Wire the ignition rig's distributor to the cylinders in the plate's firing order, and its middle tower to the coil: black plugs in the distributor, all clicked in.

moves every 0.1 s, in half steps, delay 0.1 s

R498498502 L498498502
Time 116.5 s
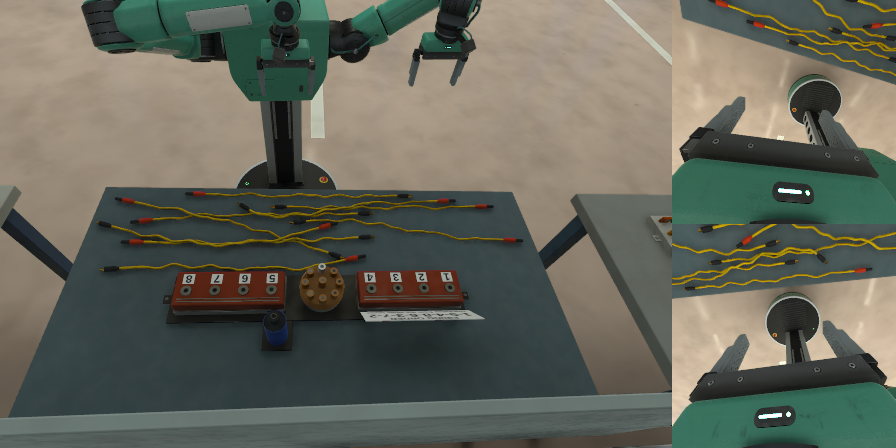C555 R478648456499600501401499487110e386607450 L577644472500600501401500487110e607602558

B503503499
B510512496
R500500500 B519523492
B527532488
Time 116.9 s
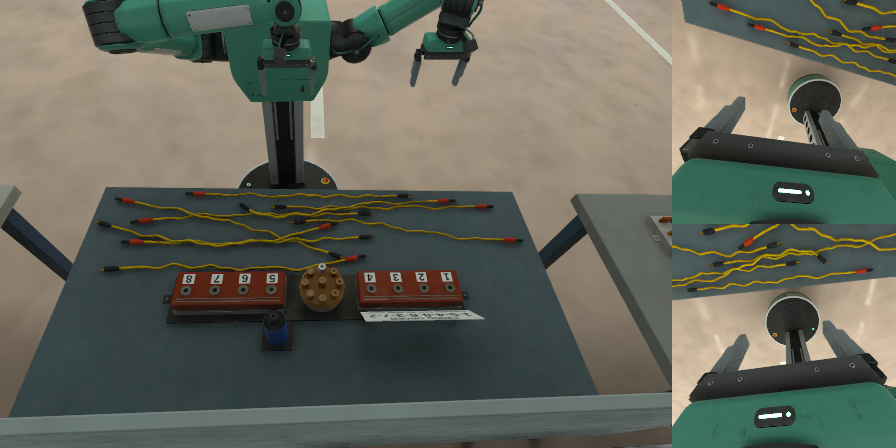C555 R479647454500600501401500488110e388607449 L578644469500600501401500488110e610602556

B533539485
B537543484
L497496506 B538544484
B536542485
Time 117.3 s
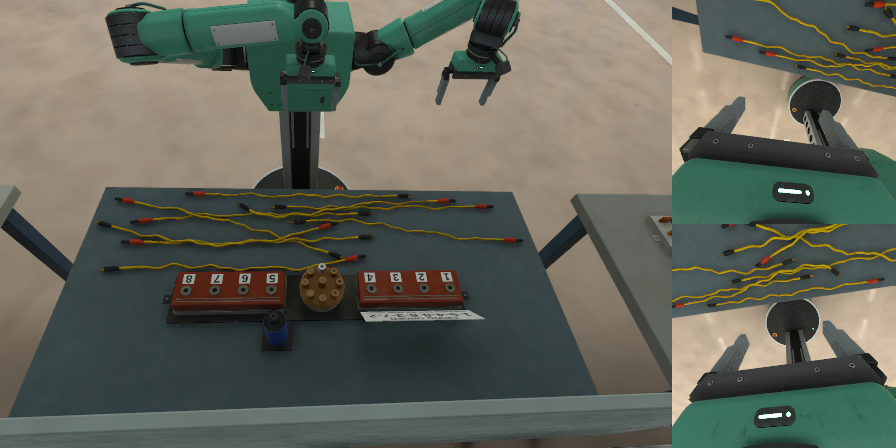C555 R495648439499600501400499493110e401607441 L595645450500600501400500493110e627602537

B531536487
B524529489
B515518493
hold
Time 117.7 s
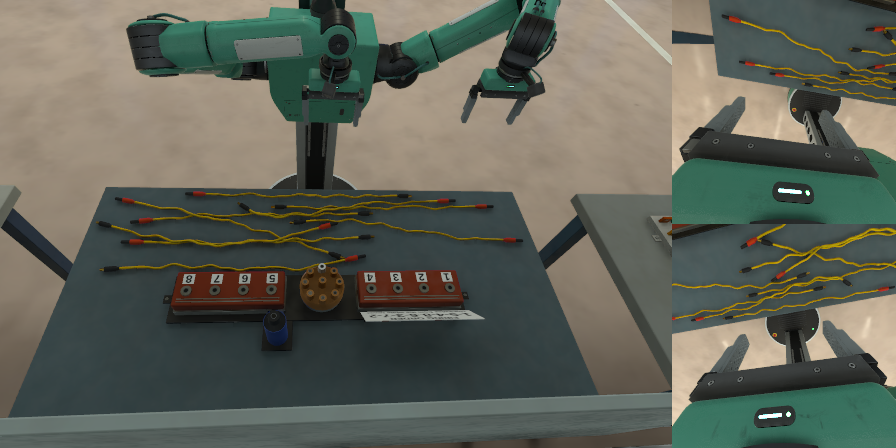C555 R507648427499600501400499497110e414607431 L607645434500600501400500497110e644602519

hold
hold
hold
hold
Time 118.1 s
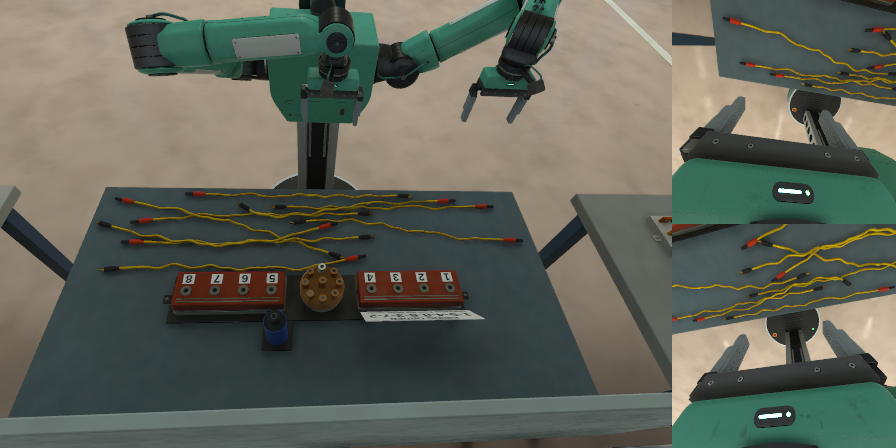C555 R506647428500600501400500497110e415607431 L606644435500600501400500497110e645602517

R502500498 L502500498
L498496504
L499496508
L505500508498498502500
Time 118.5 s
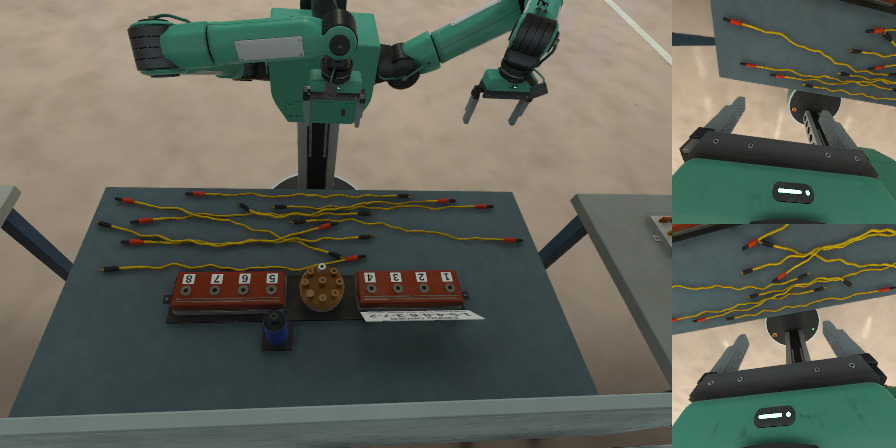C555 R507648427499600501400499497110e415607430 L607644434500600501400500497110e645602517

L512502507498496502500e507510511
L518504507498496504500e507510515
L519506511498496504500e511516517
L521510514496496504500e513524519
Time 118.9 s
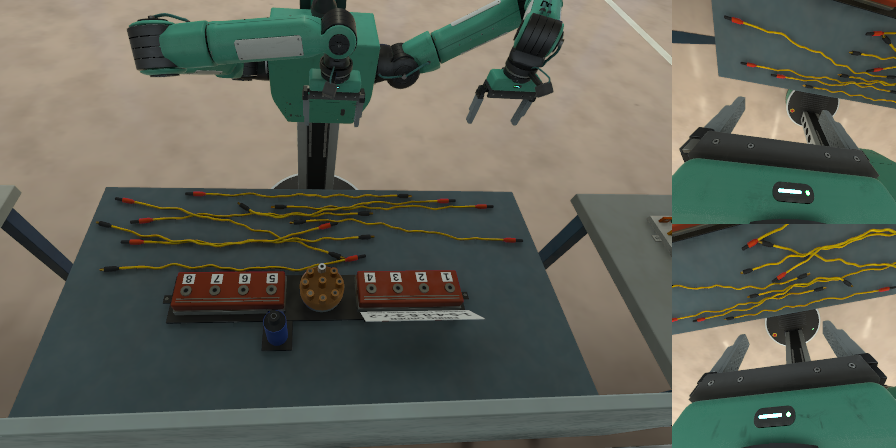C555 R507648427499600501400499497110e415607430 L610645435497600499400497494110e647605520

L525512514496494506500e515530521
L525514514495494508500e517534521
L527520514495496508500e519538521
L525524512495496510500e519542519
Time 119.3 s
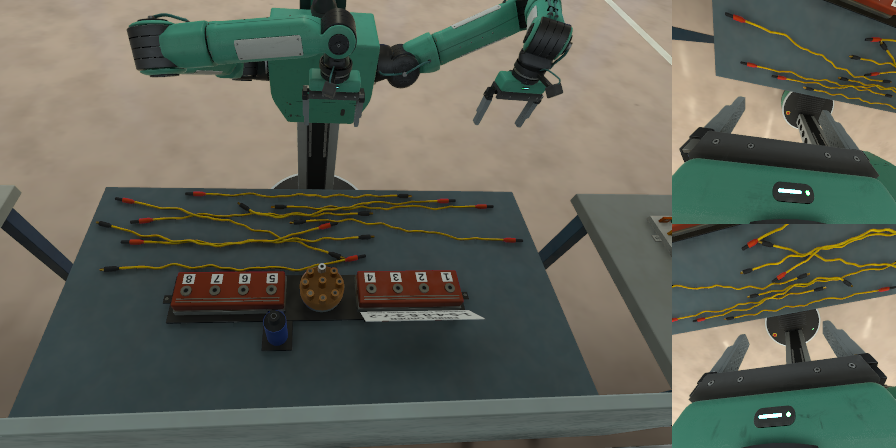C555 R507647427499600501400499497110e415607430 L616649438492600496401492490110e651612525

L521526512495496510500e519548517
L519530509497498510500e521552514
L516534507497500512500e521558510
L508536503495500512500e520560505
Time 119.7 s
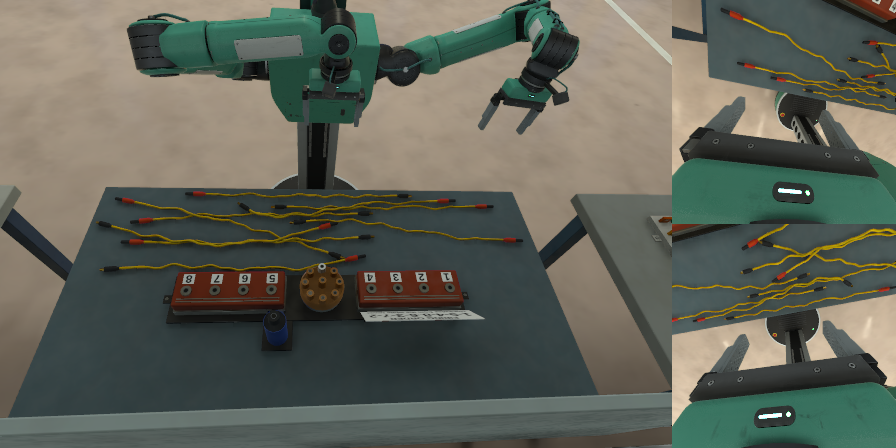C555 R507647427499600501400499497110e415607430 L621656440484598493402483489110e655623530

L500538498495502512500e518562497
L494540494495504512500e517562489
L487540489497506510500e517564483
L479540486497510510500e516568473
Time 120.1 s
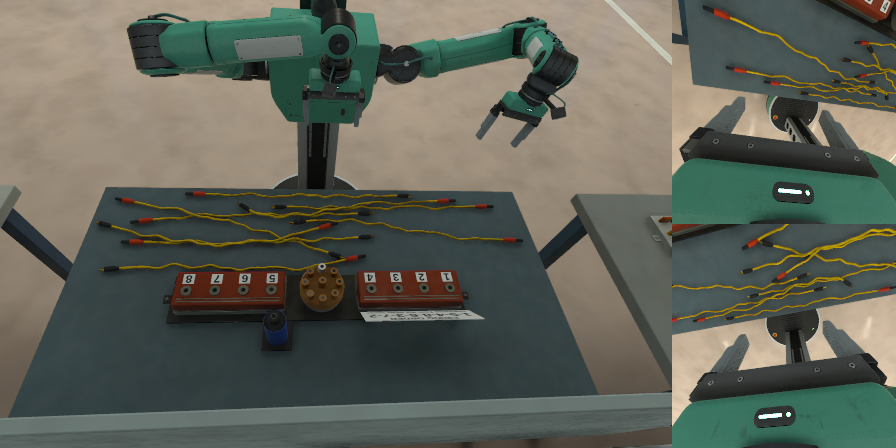C555 R507647427499600501400499497110e415607430 L621665438474596489404473492110e659637530

L471538482495512510500e513566465
L464534475495514508500e511560457
L458530473496516506500e510554449
L450526472496516506500
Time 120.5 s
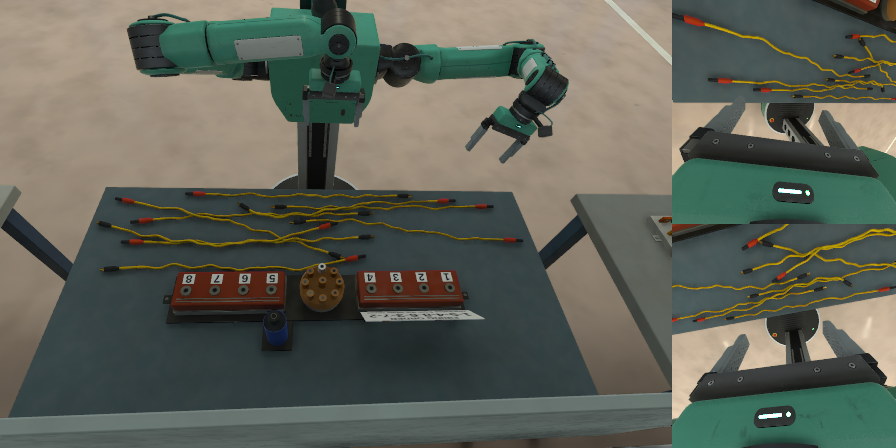C555 R507648427499600501400499497110e415607430 L615674433467594490406467502110e662650523

L446522472496518504500
Re502502498 L442518470494520500500e499532436
L440512470494520498500e497518434
L432508469492522495500e493510425
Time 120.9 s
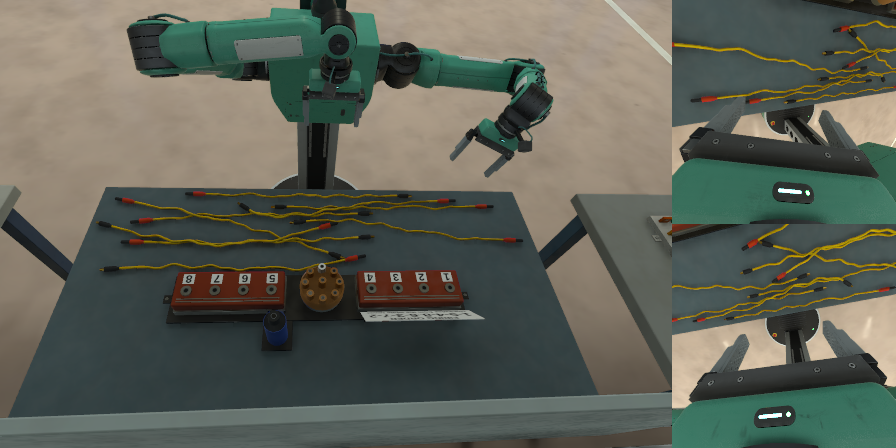C555 R507648427499600501400499497110e415607430 L604679426464593491408465516110e662659511

L434506473494522496500e491504429
Re502502500 L440502476494520494500e489496435
L443496480493520491500e489488437
Re504502498 L447494482493518489500e486482443
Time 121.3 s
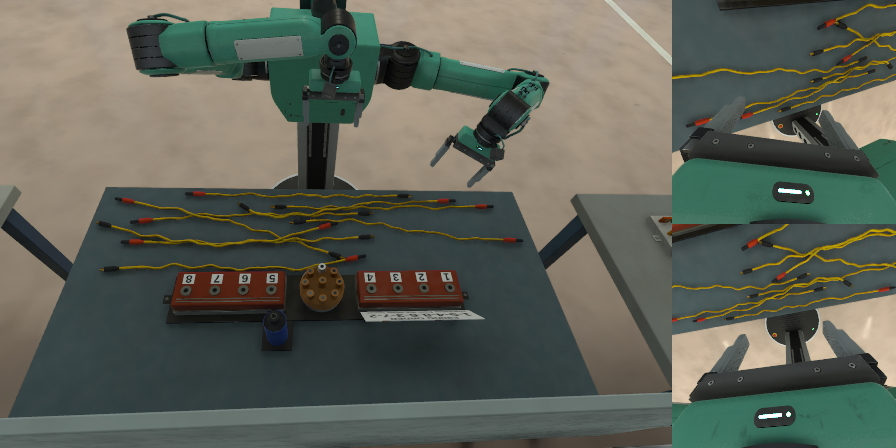C555 R507648427499600501400499497110e415607430 L590680420467594493410471533110e660660496

L449494484493518487500e482474445
L453494487493518487500e482470449
L459492489495516488500e485472457
L463492491495514488500e483470459
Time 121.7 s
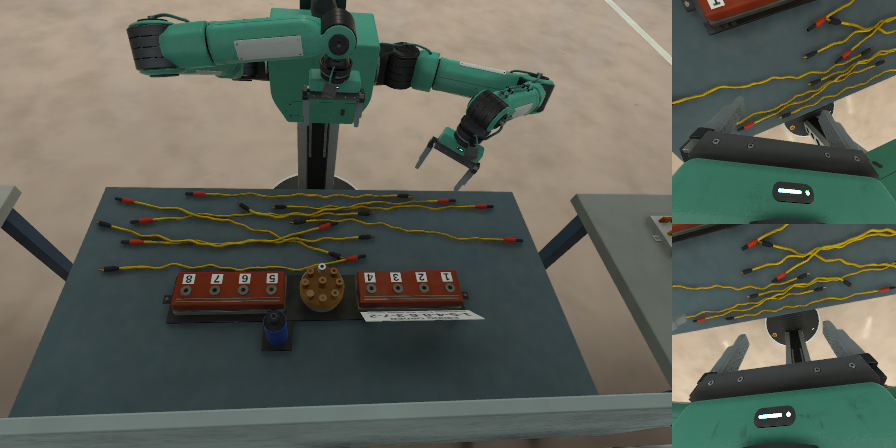C555 R507648427499600501400499497110e415607430 L580679416475597492413481546110e657654484

L468492494495512488500e482468465
L474492494495510488500e486472471
L478492496495508490500e484470475
L480492497495508490500e485470479
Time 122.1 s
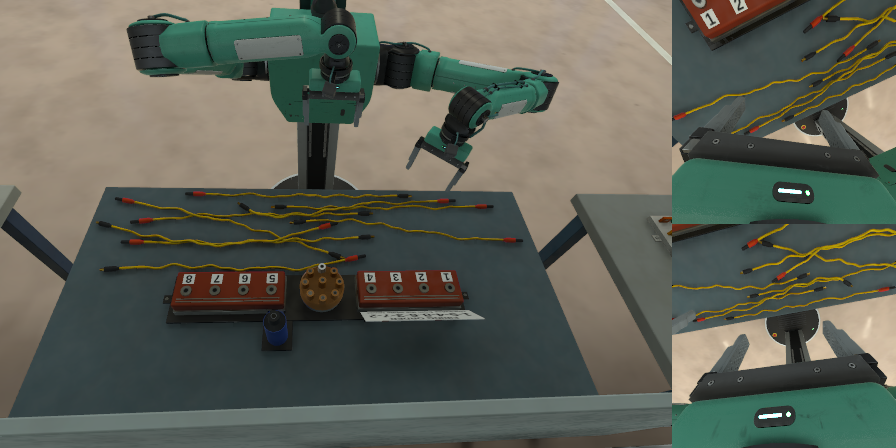C555 R507647427499600501400499497110e415607430 L574678414484598491416491554110e653648476

L484492497495506490500e487476481
L488494499497504492500e489480485
L490494499498504494500e495488490
L492496499498504496500e495490492
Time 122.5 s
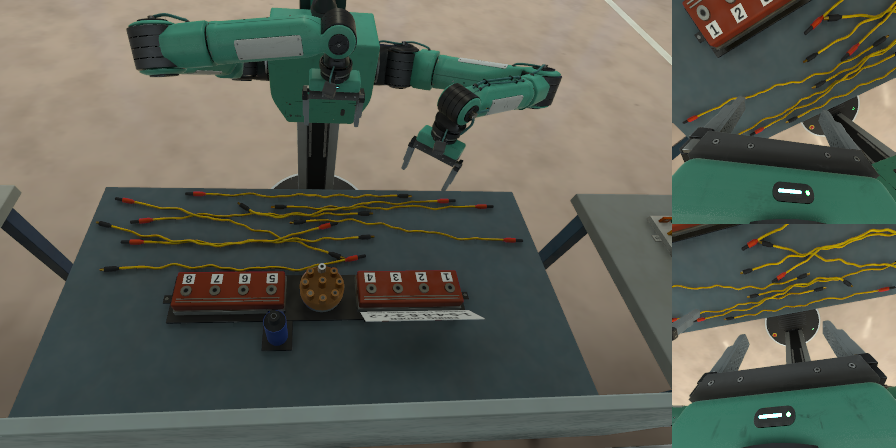C555 R507648427499600501400499497110e415607430 L571677413490599489419498558110e651642473

hold
hold
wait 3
L496496504
L494494506
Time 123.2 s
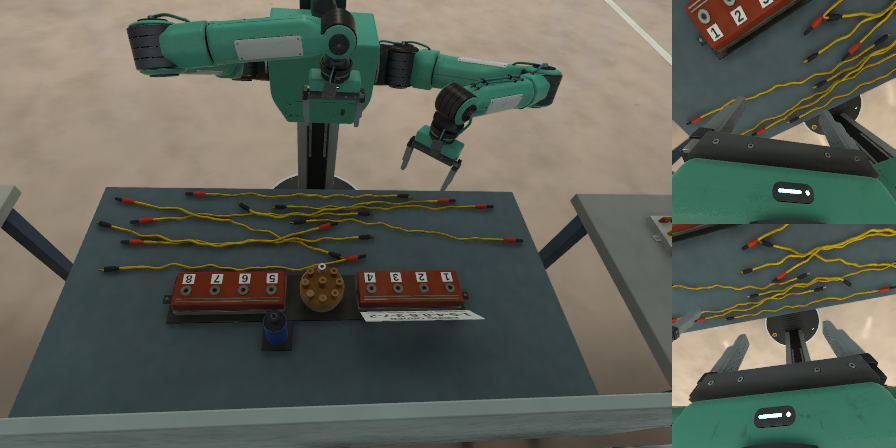C555 R507648427499600501400499497110e415607430 L571677413491599488419500559110e650640472

hold
hold
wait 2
R502500506502500498500
R507502511504502494500e498502500
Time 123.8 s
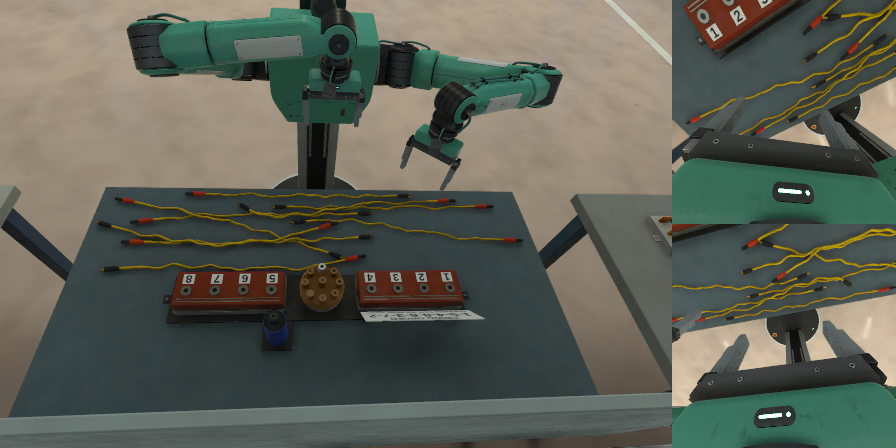C555 R507648427499600501400499497110e415607430 L570676413491599488419500559110e650640472

R511502517507502490500e496498502
R514502523509504489500e496498502
R520504528513506487500e496500502
R526502532517506483500e496500502
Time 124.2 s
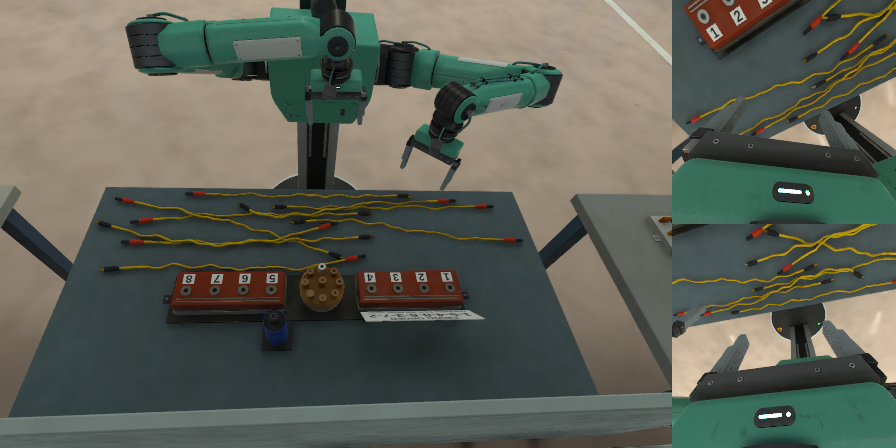C555 R510648430505600506400506499110e415606431 L570676413491599488419500559110e650640472

R532500534520508479500e492498503
R537498539522512476500e492498503 L498498502
R539492543526514474500e490500503
R543486543530518474500e490498505
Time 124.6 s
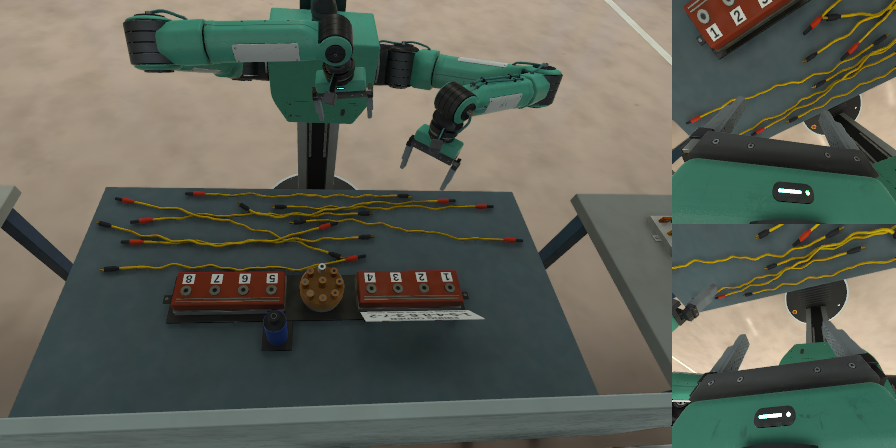C555 R517649437521596520402520508110e413605432 L570676413491599488419500559110e650640472

R547482540532522472500e488498505
R550474536534526470500e486498505
R550466532536530469500e483498507
R550460524540534467500e483498509
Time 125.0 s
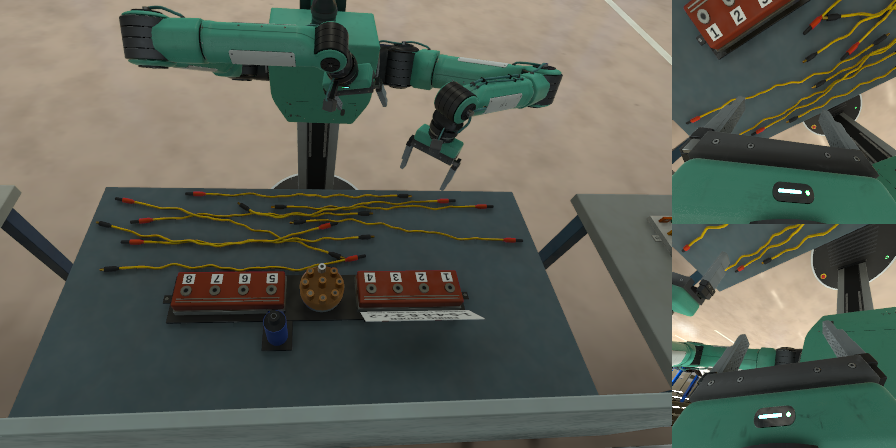C555 R530644446548579537413536534110e410603434 L570676413491599488419500559110e650640472

R551452510542540467500e483498509
R549448493544544469500e483498507
R546448477546550469500e483496509
R539448459548554471500e483496509
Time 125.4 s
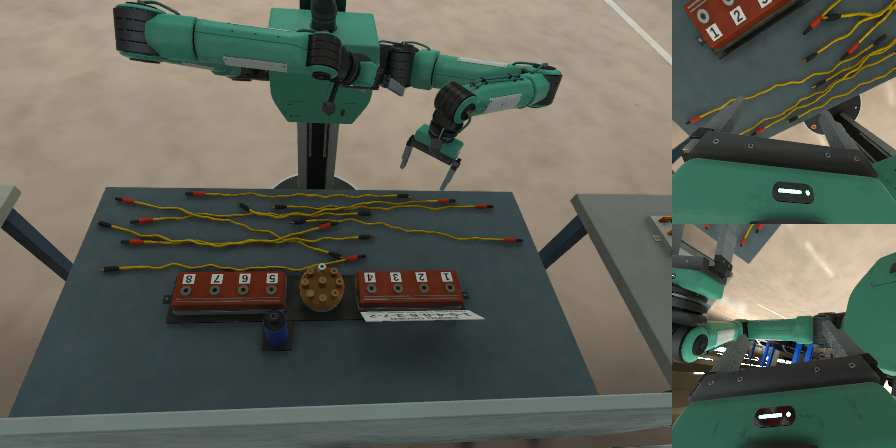C555 R541634447576551539439536571110e406602437 L570676413491599488419500559110e650640472

R528452440548558473500e481498509
R516460421548562475500e481498511
R503472404550568478500e481498511
R486484391548572479500e481498511
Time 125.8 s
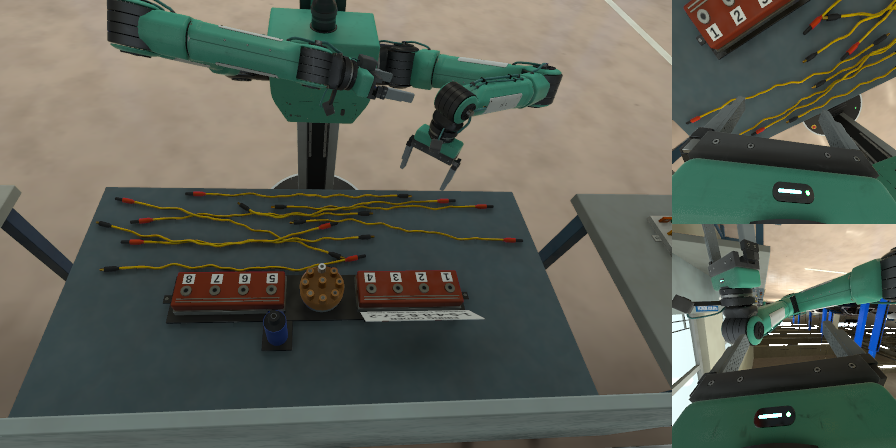C555 R547625431596525512485511598110e402600440 L570677413491599488419500559110e650640472

R465498379547574481500e479500511
R440514365547578483500e477504508
R414528357547582485500e473508508
R388538354547586485500e471512506
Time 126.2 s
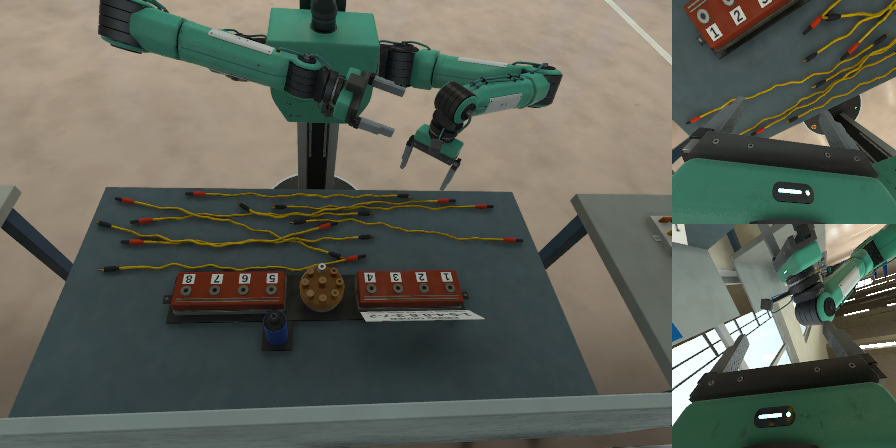C555 R538626403591517463540473587110e397601442 L570676413491599488419500559110e650640472

R364550358547586485500e468518506
R341562368547588485500e466524504
R318574379547592487500e462532501
R305584400547590487500e460536501
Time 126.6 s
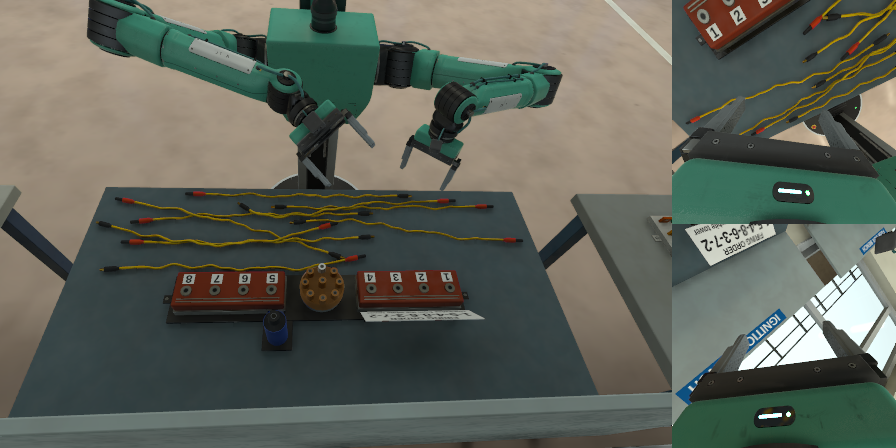C555 R512637375560528425575446539110e391604443 L570677413491599488419500559110e650640472

R301590429543588489500e460538501
R295596455543588491500e460542501
R307596484542582495500e464542503
R315596509542580497500e466542504
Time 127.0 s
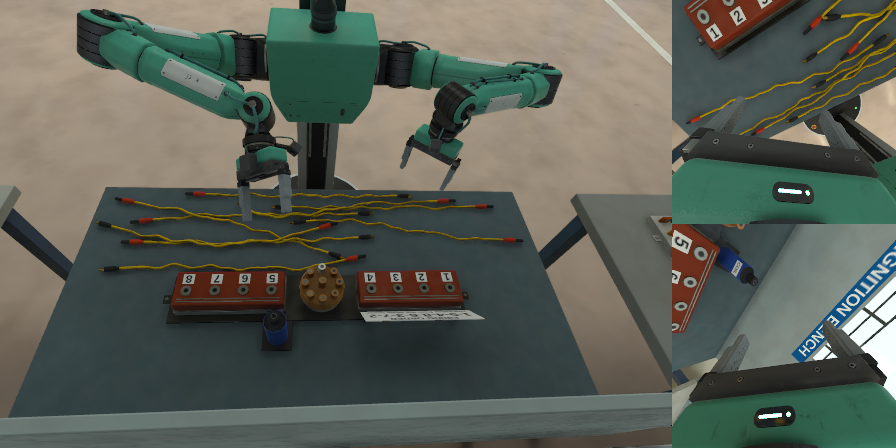C555 R469657359507554416572439467110e381612444 L570676413491599488419500559110e650640472

R331586530540574501500e470538504
R348578547538568503500e471536506
R365568558536562505500e473534506
R383556564534556506500e477530506
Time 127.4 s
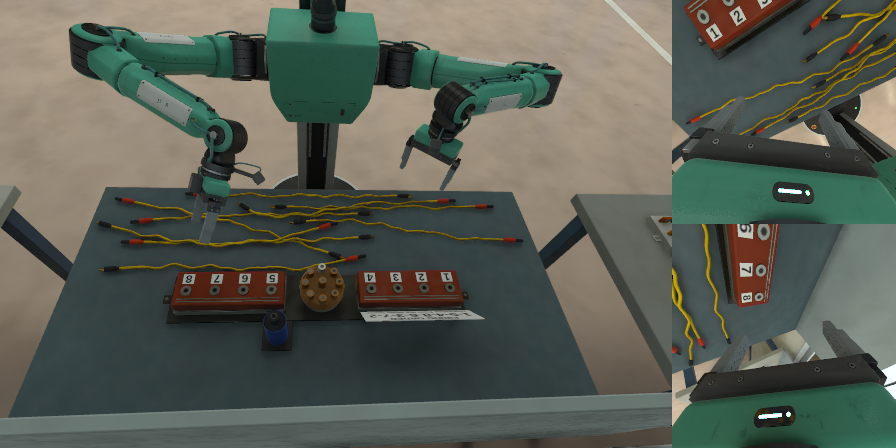C555 R431677364467577445538457418110e373621447 L570676413491599488419500559110e650640472

R401546567531550508500e479528507
R417538566529544508500e484528505
R431528561526538508500
R444520554524532508500
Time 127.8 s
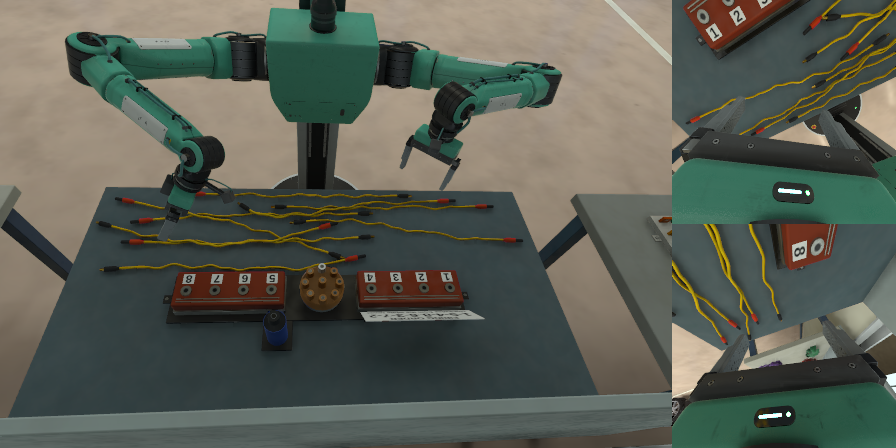C555 R408688379448584482504481402110e367627449 L570676413491599488419500559110e650640472

R455514547520526505500
R467510540516520505500
R476506532512514505500
R482502521508510503500
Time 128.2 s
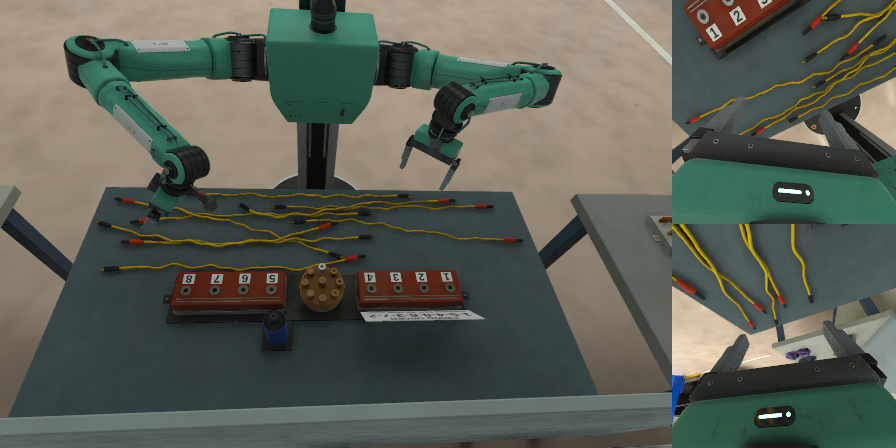C555 R398692389443582506484496401110e364630451 L570676413491599488419500559110e650640472

R491500511
R498500504502502500500
hold
hold
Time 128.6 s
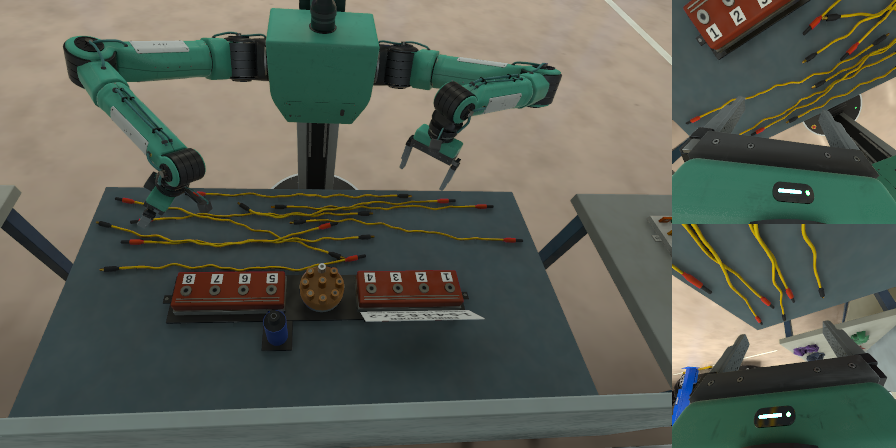C555 R396693392442581512479500402110e363631452 L570676413491599488419500559110e650640472

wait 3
R500498504
R500496506
hold
hold
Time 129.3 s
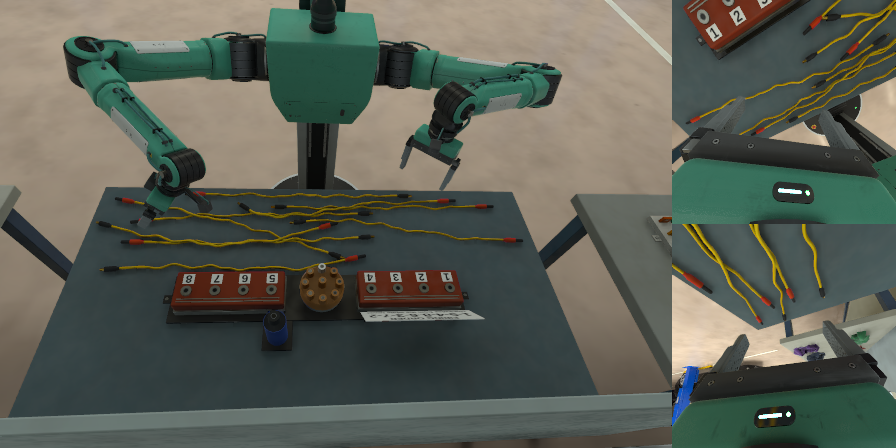C555 R396693392442581512479500402110e363631452 L570676413491599488419500559110e650640472

hold
R490506495500496502460 L481512491506506494460
R481516487500494504460 L457526479515514489460
R470526478502492504460 L436540465521520481460
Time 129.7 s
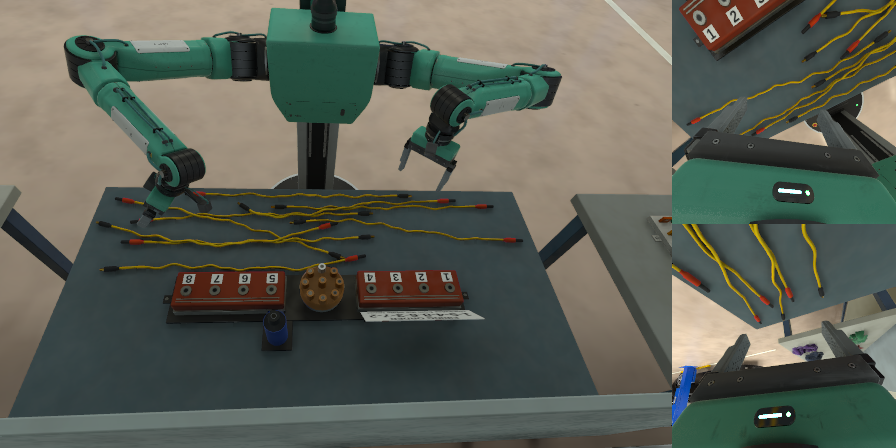C555 R394693392441580511481500402096e363631452 L567678412493599492421500562094e648640469

R462530473502488504460 L425546458524522478460
R458532471500486506461 L421550456524526476463e390486386
R456536471499486508500 L421550458524526474500e381494393
R456536471500486506500 L421550458522526472500e373504403
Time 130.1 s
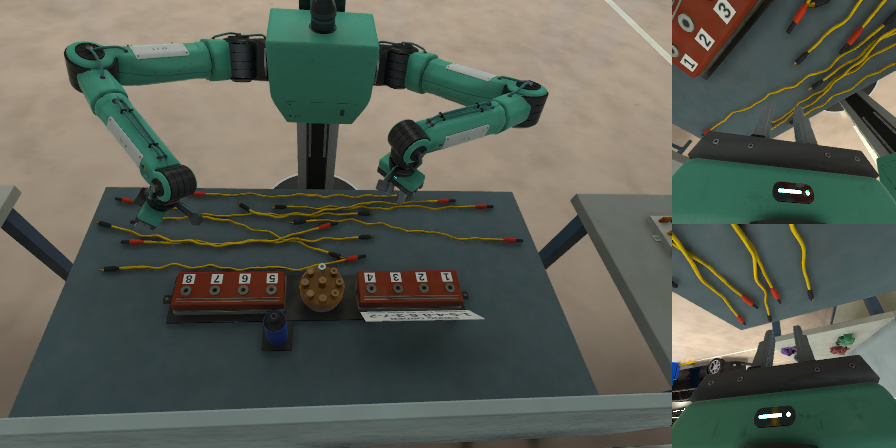C555 R385702384437577506491500400028e363635451 L549690401514598512435500576029e622637440

R456540469500484506500 L421552458520526471500e358490416
R456544469499484508500 L421556458518526471500e345474431
R460544473499486508500 L425556458516526471500e337472446
R466546475498486506500 L431564461514526469500e333496456
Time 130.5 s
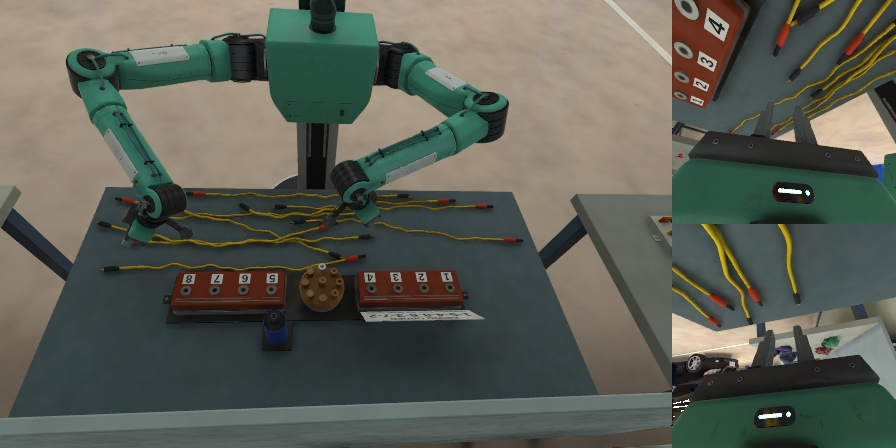C555 R376711378433574500501501400028e362638451 L534701392536591522450499586029e598634427

R472548478498486506500 L436568463512524469500e344536465
R479544484500490504500e501536492 L446574468512524471500e362562474
R489538489500492504500e496542494 L456578473510522475500e377572485
R492532495500494504500 L471566482505516480500e408560495
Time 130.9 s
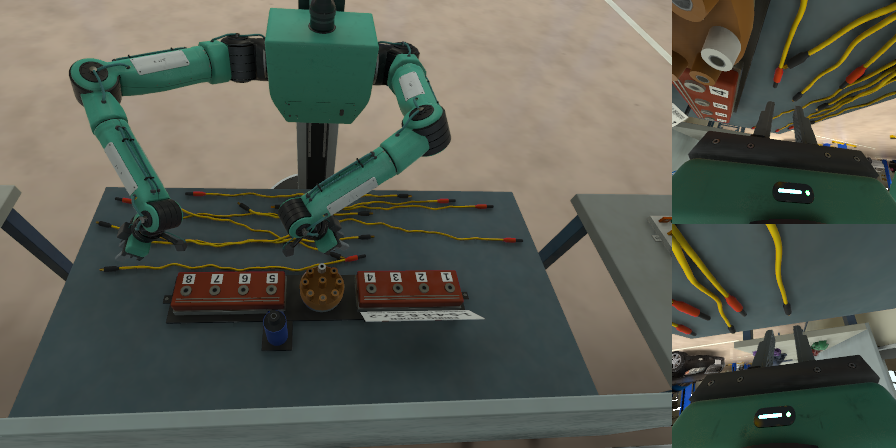C555 R370723373430571493511501401028e361646449 L519719383562575522468499595029e558643418

R496520498498496502500 L485548491503512486500
R500508500 L496522498500506494500
L502506502
hold
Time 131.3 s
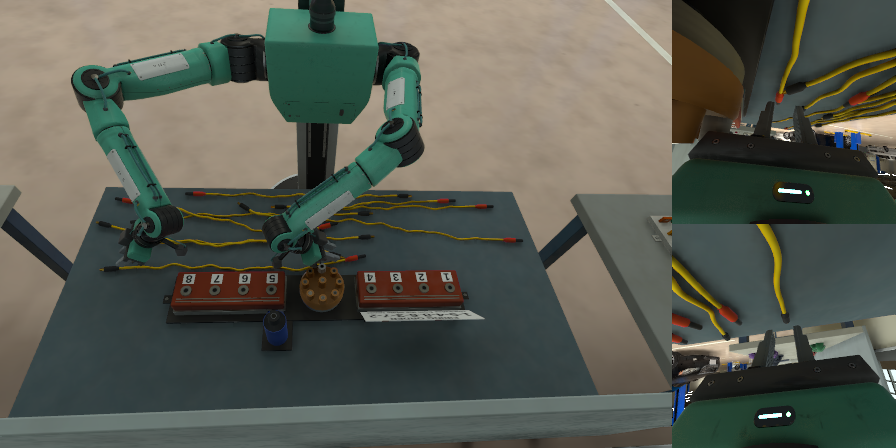C555 R369726372430571491512500401028e361647449 L516725381568570520473500596029e550649418

hold
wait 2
R504496502 L504498500
L506500500
hold
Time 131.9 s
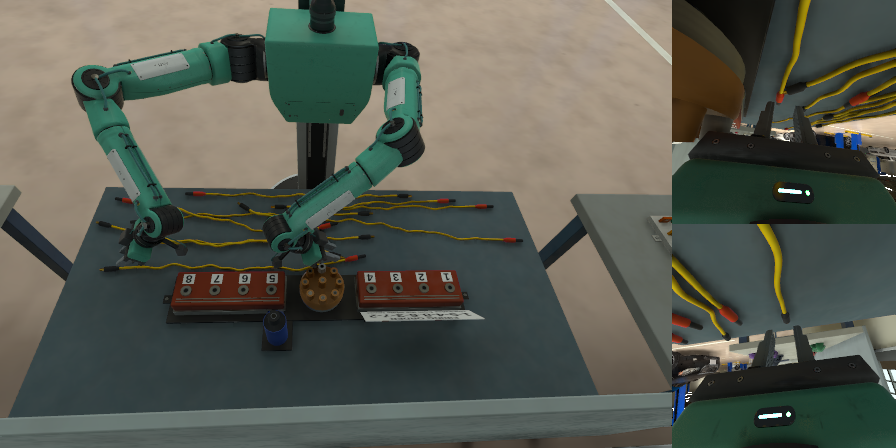C555 R369726372430571491512500401028e361647449 L516725381568571519473500596029e550649418

hold
R484502497 L525506512500500500539
R464512493 L544512523
R454522493500498500500e492530505 L564528533
R459526491e489536509 L578542538
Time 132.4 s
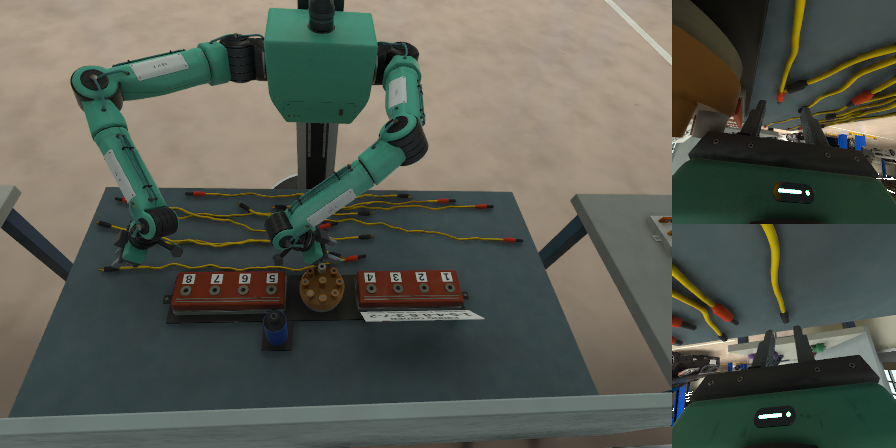C555 R364728371430571491512500401028e361648450 L518725383569571516476501597062e553647418

R472530494 L550538526
R486530501 L517530513
R494524502 L502524506
R498512502 L500512502500500500500
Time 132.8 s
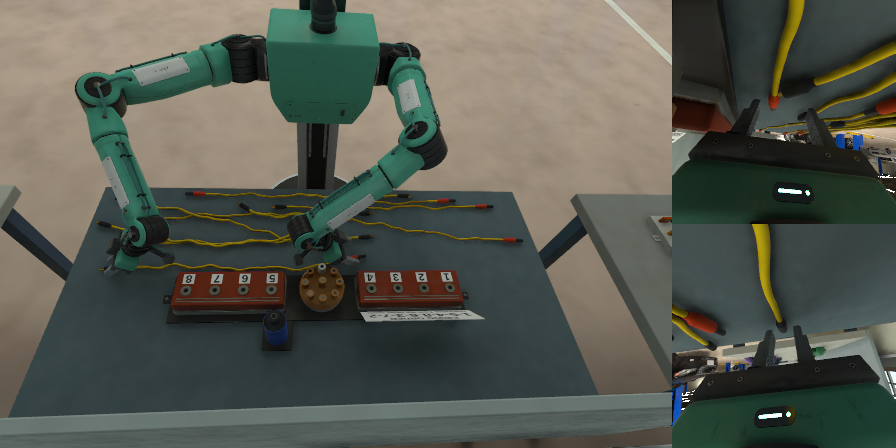C555 R358735370430571491513500401028e360654451 L530734388568571519473500596068e564650417

L502504502
L502502502
R504498500500500500472 L502502502500500500460
R502498500 L502502502500500500460
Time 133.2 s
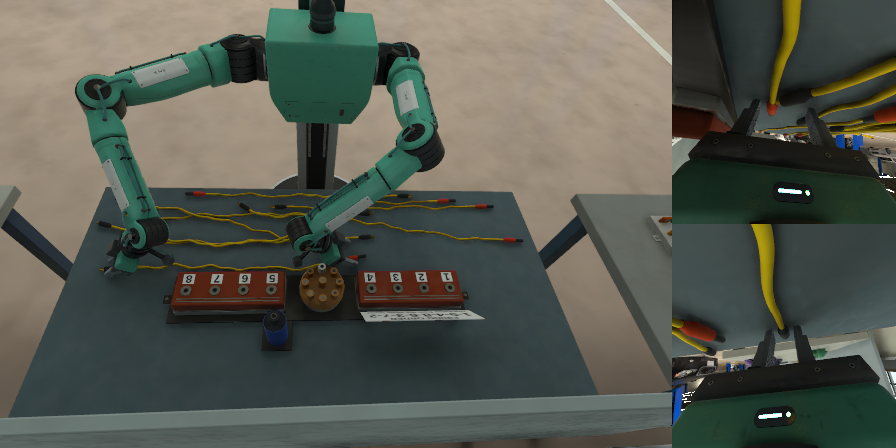C555 R358737370430571491513500401028e360655450 L529736388568571519473500596068e563652417

L502502502500500500460
L502502502500500502460
hold
L504502500
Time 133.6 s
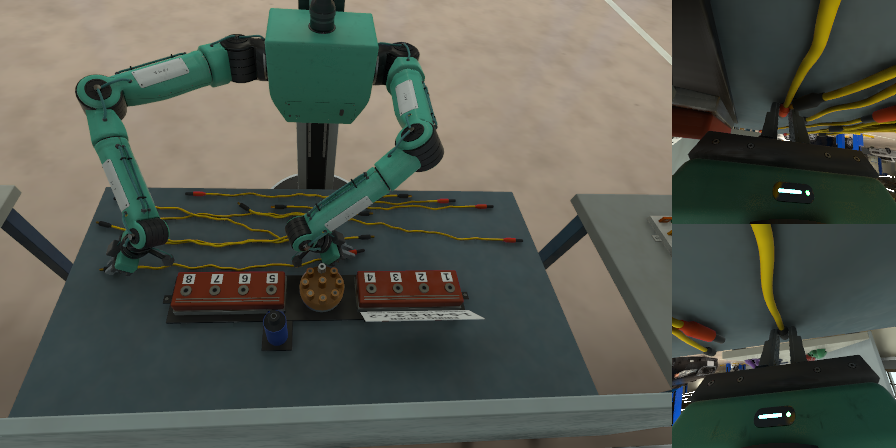C555 R358737370430571491513500401015e360655450 L529736388568571519473500596015e563652417

hold
hold
R502476504500500498500 L504472500e502478502
R502454504500500494500 L504440500498502506500e518454505
